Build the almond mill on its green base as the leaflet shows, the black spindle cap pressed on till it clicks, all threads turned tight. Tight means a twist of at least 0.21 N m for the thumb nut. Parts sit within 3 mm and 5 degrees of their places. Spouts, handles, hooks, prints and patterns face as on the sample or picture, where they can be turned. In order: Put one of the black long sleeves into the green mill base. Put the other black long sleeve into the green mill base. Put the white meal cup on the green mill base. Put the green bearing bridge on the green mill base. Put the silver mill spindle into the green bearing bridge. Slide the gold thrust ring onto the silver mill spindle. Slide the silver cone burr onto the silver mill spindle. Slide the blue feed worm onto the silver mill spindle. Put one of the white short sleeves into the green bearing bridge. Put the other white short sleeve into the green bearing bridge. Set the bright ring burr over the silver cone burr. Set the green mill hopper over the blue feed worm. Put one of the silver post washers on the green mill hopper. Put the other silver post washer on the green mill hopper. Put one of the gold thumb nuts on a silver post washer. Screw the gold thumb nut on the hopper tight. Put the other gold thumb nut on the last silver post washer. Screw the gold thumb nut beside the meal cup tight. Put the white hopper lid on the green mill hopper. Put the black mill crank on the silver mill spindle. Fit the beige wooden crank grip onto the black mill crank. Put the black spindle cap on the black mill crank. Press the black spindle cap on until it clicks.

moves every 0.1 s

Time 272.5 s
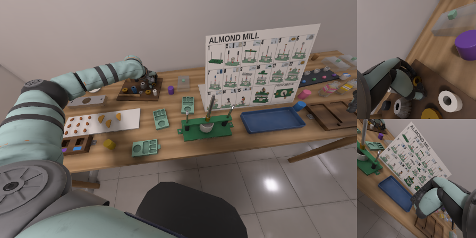C557 R599558291500600498489502599000t518537568i514541604m505537562e629519200 L461615385500600500471500404013t514478590i514443591m505463563e405555308 E517546

Lt500499500
Lt500498500i500504500
Lt500497500i500504500
Lt500496500i500504500
Lt500500499i500501500
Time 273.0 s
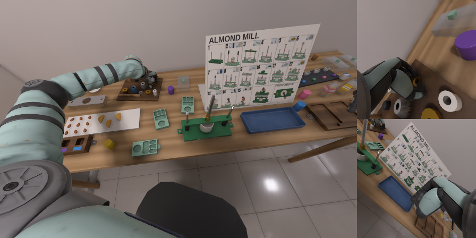C557 R599558291500600498489502599000t518537568i514541604m505537562e629519200 L461615385500600500471500404009t514477591i515446592m505463563e405555308 E517546

L499499499t500498499i500503499m500500498
Lt500496498i501504498m500500497
hold
Li501505498m500500497
Lm500500497
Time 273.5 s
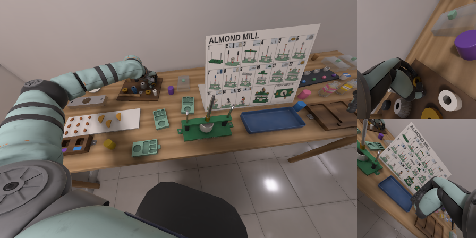C557 R599558291500600498489502599000t518537568i514541604m505537562e629519200 L461615385500600500471500404009t514476590i515446592m505463559e405555308 E517546

hold
Lm500500497
L500500499
hold
Lm500500498
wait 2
L500495499m500499498
L500492499
